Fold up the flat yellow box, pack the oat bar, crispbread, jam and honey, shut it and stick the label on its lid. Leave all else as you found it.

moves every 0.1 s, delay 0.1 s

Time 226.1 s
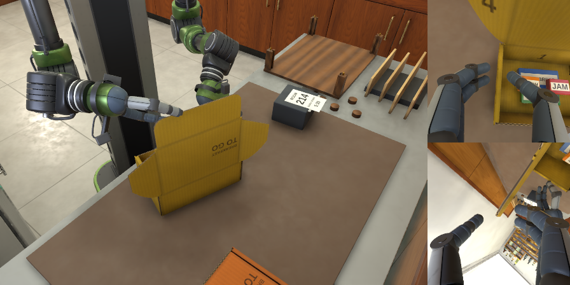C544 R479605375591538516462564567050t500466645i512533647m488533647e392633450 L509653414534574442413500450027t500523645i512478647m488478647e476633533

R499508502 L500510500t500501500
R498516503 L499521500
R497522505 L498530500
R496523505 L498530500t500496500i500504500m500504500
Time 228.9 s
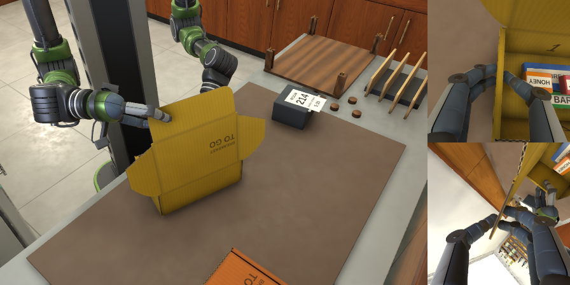C544 R474614382593534511466574558000t500492642i512515646m488504642e386634464 L509664413534574442413500450003t500511645i512491646m488491646e475633535

R497518506479500488500
R501524500479500488500
R504530494479500488500
R505533491480501489500t500513494i500489496m500496499
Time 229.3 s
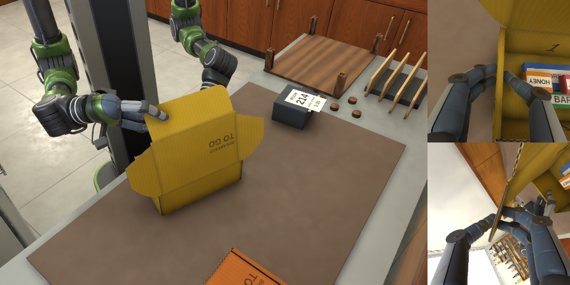C544 R473618384597522505478590538000t500491643i512508644m488503641e384634468 L509664413534574442413500450004t500511645i512491646m488491646e475633535

R504529493485501491500t500505498i500501500m500498499
R502522497490501494500t500500499i500507502m500498499
R500516502494500497500t500499499i500510502m500498498
R499513503496500498500t500499499i500509502m500499498 Lt500483492i500513494m500514494
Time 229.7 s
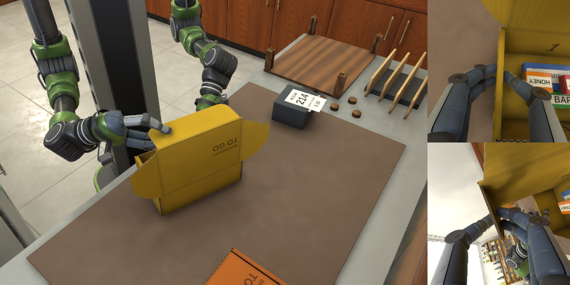C544 R474626382599512501488597522004t500486644i512507643m488507643e385634466 L509664413534574442413500450003t500511645i512491646m488491646e475633535

R499512504496500499500i500505501m500500499 Lt500494497i500505498m500505498
R499512504496500499500 Lt500501500i500499500m500499500
R500512504496499498500t500505498 Lt500502500i500498500m500498500
R500511504497499498500t500506498m500500499 Lt500503500i500497500m500497500
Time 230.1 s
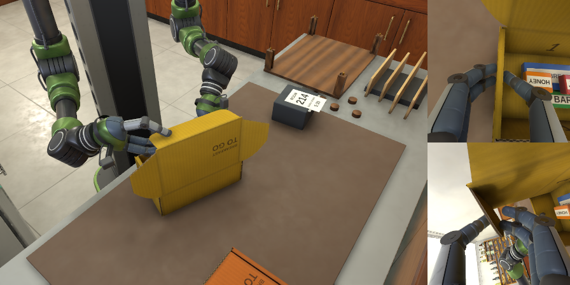C544 R473629383600510500490598517012t500481644i512514645m488507642e385634466 L509664413534574442413500450007t500513645i512489646m488489647e475633535

R500509503t500508498m500500499 Lt500504500i500496500m500496500
Lt500510500i500489500m500489500
Rt500510497 Lt500508500i500491500
R501503501500500501500t500511496m500497498 Li500493500
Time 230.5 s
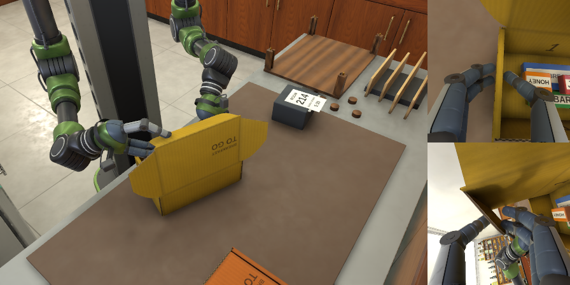C544 R473631384600508500492599515014t500481645i512514645m488510643e385634466 L509664413534574442413500450020t500520645i512482646m488483647e475633535

Rt500512496m500496498 Lm500497500
Rt500512496
Rt500513496m500495498
R500498504505499503500t500506498i500506501m500505501 L500487500
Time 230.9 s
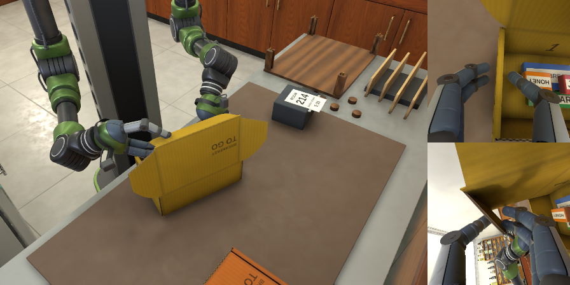C544 R473631384600508500492599514013t500482644i512514645m488510643e385634466 L509664413534574442413500450028t500523645i512478647m488478647e475633535

R497488508511499507500t500504498i500507501m500509502 L500465499
R495477511517499511500t500499499i500510502m500514503 L502452498499506493500
R495467510521500513500t500496500m500513503 L506456498498515482500
R493460512519500512500t500494501m500507502 L509471498497525470500
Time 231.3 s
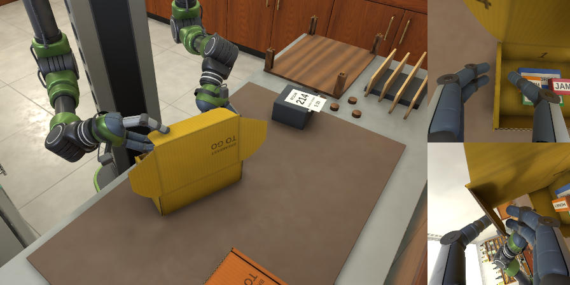C544 R472626386598517503483594529024t500481644i512523646m488523646e383634470 L510652413535571439411506455028t500523645i512478647m488478647e476633533

R488455518514501509500t500494501 L511481496495531462500
R479460517499503508500t500495501 L512487495495534458500t500503501i500497500m500497500
R469473509479505510500t500496501i500501500 L512488495495536457500
R463487497460507513500 L513489495495536456500
